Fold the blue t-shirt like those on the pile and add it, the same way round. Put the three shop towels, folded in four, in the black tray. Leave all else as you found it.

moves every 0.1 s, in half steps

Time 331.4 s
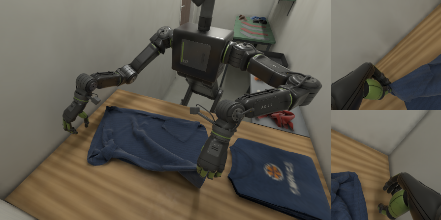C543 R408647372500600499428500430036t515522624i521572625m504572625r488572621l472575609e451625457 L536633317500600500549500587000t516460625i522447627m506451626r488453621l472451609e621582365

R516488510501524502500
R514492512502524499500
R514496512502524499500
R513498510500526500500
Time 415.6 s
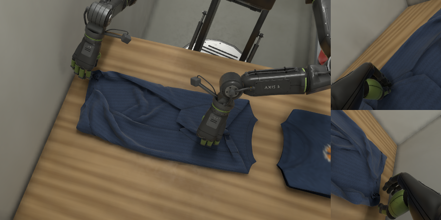C569 R434726377481598509461500408034t515522624i521571626m504571626r487571622l472574609e466715460 L532731318499600500546500589000t514460624i522447626m504446625r487444622l471442610e620667343

Lt501518500i499482499m501485500r501491499l501490499
Lt500511500i500489499r500492500l501493499
Lt500503500i500497499m500497500r500495500
hold
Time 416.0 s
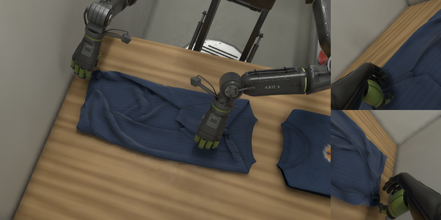C569 R434726377481598509461500408034t515522624i521571626m504571626r487571622l472574609e466715460 L532731318499600500546500589030t515476624i521431625m504431625r487432622l472430609e620667343

Lm500501500
hold
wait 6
R503484501499500498500 L503488501500502500500
R506470501497500495500 L502476499500504500500e496482498
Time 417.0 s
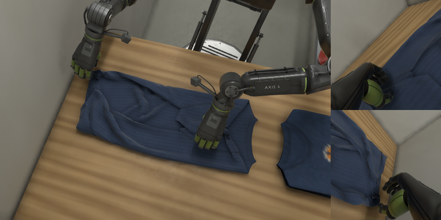C569 R435725377482598508461500408034t515522624i521571626m504571626r487571622l472574609e466715459 L532730318499600500546500589029t515475624i521431625m504432625r487431622l472429609e620666343

R510456501495502492500 L501464497499506498500
R518452498495502489500 L502460496499508498500
R526458493495506489500 L507460493500512500500
R533468488495512492500 L514464489501516502500
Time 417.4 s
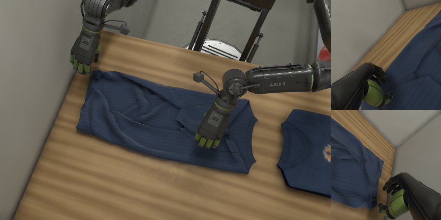C569 R438717376489599505459500409034t515522624i521571626m504571626r487571622l472574609e465713455 L532723317500600500552500586029t515475624i521431625m504432625r487431622l472429609e621662343

R542476485495514492500 L524468485500518500500
R551478484495512492500 L530472480500518500500
R561482480495512492500 L537476476500518500500
R564488478496512491500 L542480473500518500500
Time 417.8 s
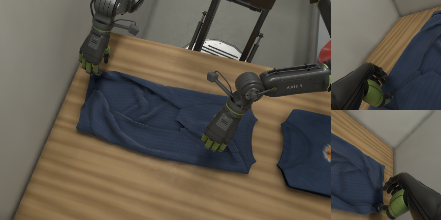C569 R449712372496600501450499413034t515522624i521571626m504571626r487571622l472574609e469714449 L538717312500600500563500578029t515475624i521431625m504432625r487431622l472429609e629659343

R556492480497510492500 L538486478500514500500
R541496486498508497500 L528492484500508500500
R522498493499504498500 L515496493500504500500
hold
